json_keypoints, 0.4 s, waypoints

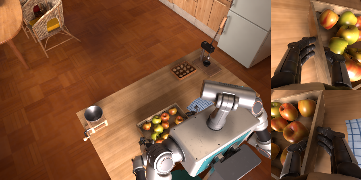R 356 -187 59, 68 35 -65, 26 -94 -23, 5, tips 0 -12 145, 23 11 147, 0 10 147, -23 10 147. L 352 172 59, 69 -32 -64, -23 -95 23, 5, tips 0 14 145, 23 -8 146, 0 -8 146, -23 -9 146. Base. Camera -172 465 1452, 55 -26 -80, -49 -87 -6
{"right": {"points": [274.5, -229.3, 136.6, 352.8, -175.9, 62.1, 359.3, -199.0, 56.3], "thumb": [0.0, -11.9, 144.9], "index": [23.0, 10.5, 146.5], "middle": [0.0, 10.5, 146.6], "ring": [-23.0, 10.4, 146.6]}, "left": {"points": [268.3, 210.8, 136.6, 348.9, 160.4, 62.3, 354.5, 183.7, 56.7], "thumb": [0.0, 13.9, 144.6], "index": [23.0, -8.3, 146.3], "middle": [0.0, -8.5, 146.1], "ring": [-23.0, -8.6, 146.1]}, "base": [0.0, 0.0, 0.000]}

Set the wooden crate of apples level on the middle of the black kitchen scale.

{"right": {"points": [275.1, -230.7, 138.3, 352.6, -174.0, 64.7, 360.6, -202.1, 57.7], "thumb": [0.0, -12.6, 144.2], "index": [23.0, 15.3, 146.7], "middle": [0.0, 15.3, 146.7], "ring": [-23.0, 15.2, 146.8]}, "left": {"points": [267.6, 212.0, 136.6, 347.4, 158.1, 63.3, 354.5, 187.0, 56.2], "thumb": [0.0, 15.4, 143.7], "index": [23.0, -14.0, 146.3], "middle": [0.0, -14.1, 146.1], "ring": [-23.0, -13.1, 146.2]}, "base": [0.0, 0.5, 0.000]}
